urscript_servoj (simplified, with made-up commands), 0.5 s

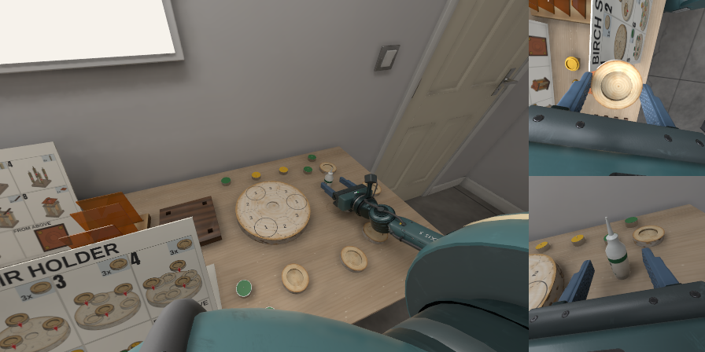R joints -16 54 -6 97 -59 -10 -68, 501 -442 52, 97 1 -23, 1 -100 0, 70. L joints 65 98 -35 112 -65 111 -73, 294 432 341, 3 -17 -98, -99 10 -5, 69. Torso joints 427. Base. Head -21 42. Camera 108 -30 542, 70 -26 -66, -35 -94 0
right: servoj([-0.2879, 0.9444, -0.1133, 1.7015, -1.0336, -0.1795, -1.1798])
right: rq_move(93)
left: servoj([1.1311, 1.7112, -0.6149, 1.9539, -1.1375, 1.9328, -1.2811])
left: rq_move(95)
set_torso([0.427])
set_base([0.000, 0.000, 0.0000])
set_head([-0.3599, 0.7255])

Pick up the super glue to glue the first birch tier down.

right: servoj([-0.1354, 0.9228, -0.2143, 1.5980, -1.0141, -0.1546, -1.2030])
left: servoj([1.1315, 1.7126, -0.6151, 1.9545, -1.1366, 1.9325, -1.2814])
left: rq_move(128)
set_base([0.000, 0.000, 0.0002])
